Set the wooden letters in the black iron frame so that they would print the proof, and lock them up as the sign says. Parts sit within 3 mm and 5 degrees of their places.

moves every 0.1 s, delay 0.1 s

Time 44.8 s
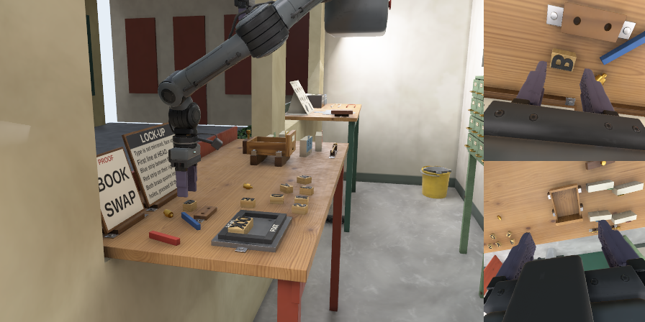C512 R508466719500600500530500595094e580384739 L463590551500600500470500405050e513484510

L503519501
L501513501500501500460
L500505500500500501460
L499501500500500501460
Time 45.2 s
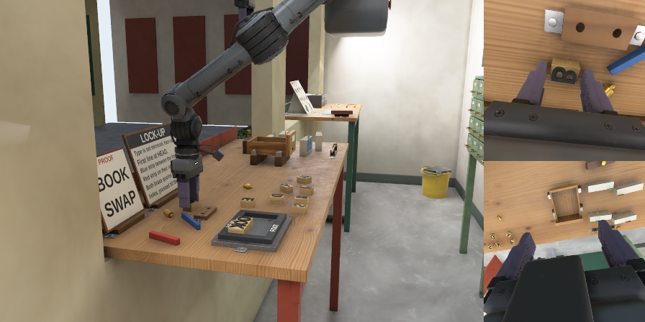C512 R508466719500600500530500595094e580384739 L464597551500600500467500406050e513487513

L500500500500500500500
hold
L500499500500500500462
hold
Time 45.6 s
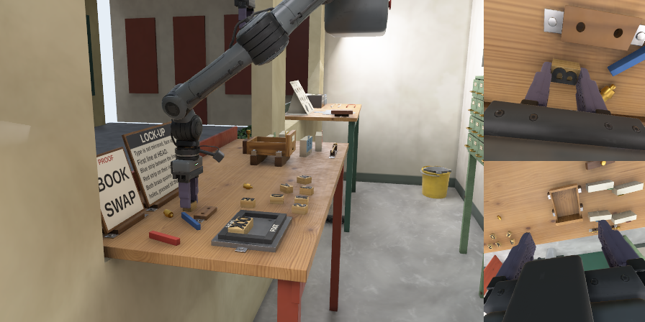C512 R508466719500600500530500595094e580384739 L464598551500600500467500406037e513487513

hold
L500493500
L500481500
L502474496500503500500
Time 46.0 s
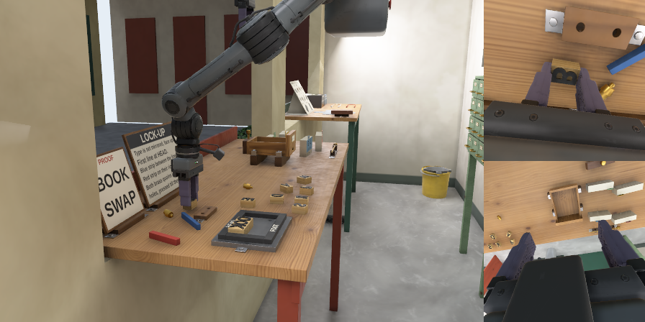C512 R508466719500600500530500595094e580384739 L464595551500600500467500406037e513487512

L508475491500510500500
L519483483500520499500
L531493474500531499500
L537499469500538500500
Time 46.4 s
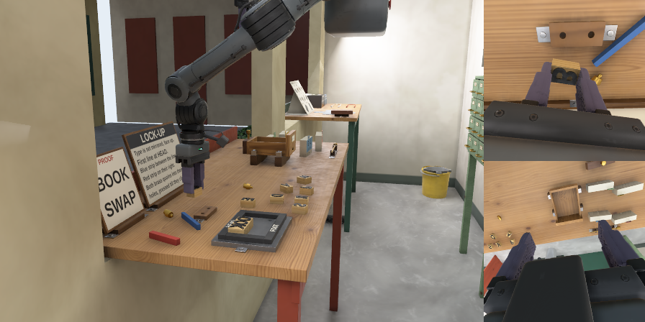C512 R508466719500600500530500595094e580384739 L470586546500600500447500416037e516480504

L539501467500541500500
L539501466500541500500
L539501466501541500500
L539501466501541500500
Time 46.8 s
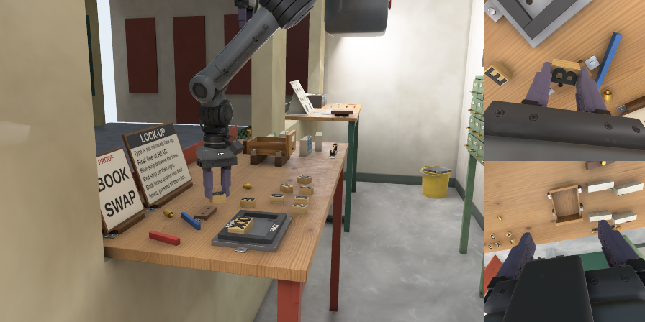C512 R508466719500600500530500595094e580384739 L487586530499600500407499463037e525469491

L539501467500541500500
L534501471500536500500
L525500478500527500500
L515500487500517500500
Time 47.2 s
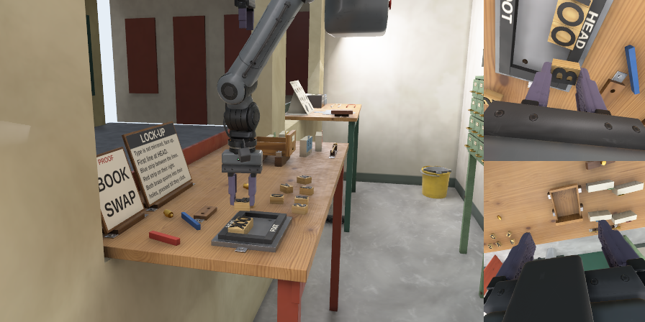C512 R508466719500600500530500595094e580384739 L503587516500600500402500519037e532457484

L506500495
hold
L500500500
hold
L500504500500501500500
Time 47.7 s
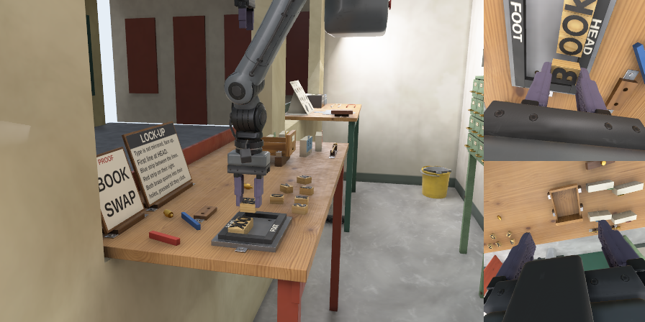C512 R508466719500600500530500595094e580384739 L505587514500600500404500529037e534454482

L499512499
L499515499499500499500
L498514499
L497511498
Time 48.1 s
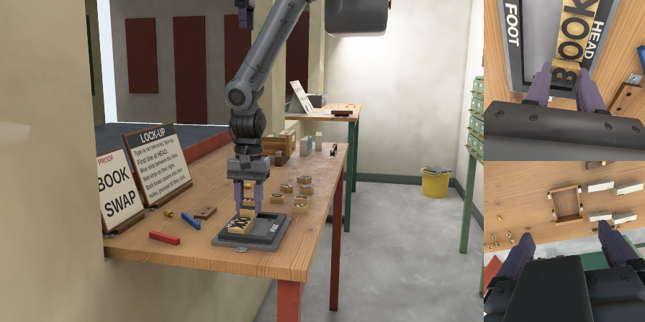C512 R508466719500600500530500595094e580384739 L505591514501600500404500529037e533458484

L498508498
L498505498
hold
hold
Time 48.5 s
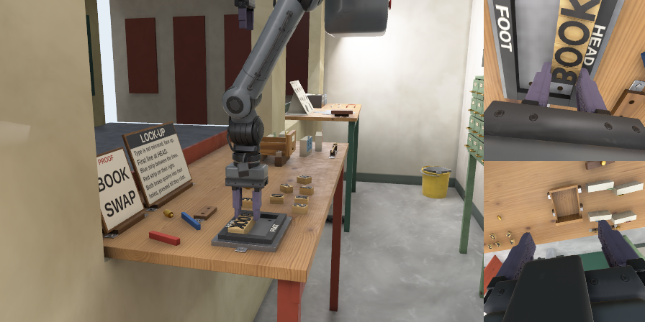C512 R508466719500600500530500595094e580384739 L504595513501600500404501529037e532461485

hold
L499500499500500501510
hold
hold
hold
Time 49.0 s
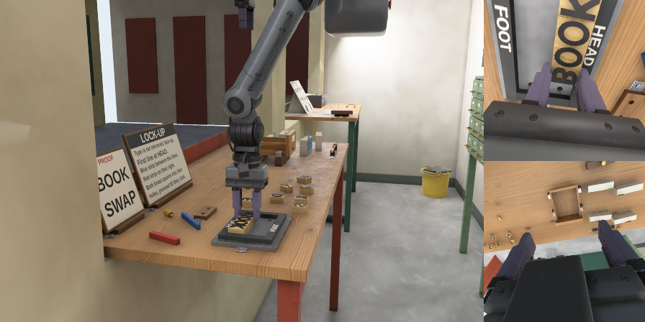C512 R508466719500600500530500595094e580384739 L504595513500600500404500529037e533461485

hold
hold
L500496501
L501489501
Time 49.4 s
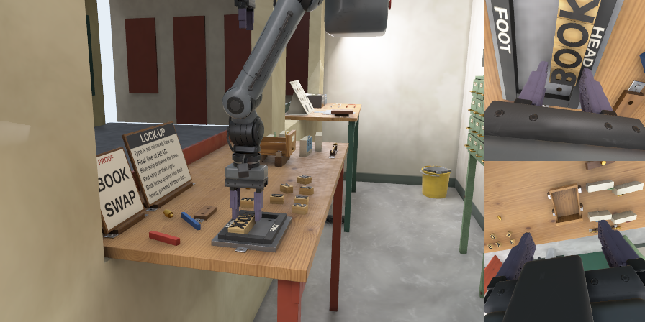C512 R508466719500600500530500595094e580384739 L504595513500600500404500529047e533461485

L498484500500498500500
L492483500500495499500
L479487502500486499500
L462495503500474500500
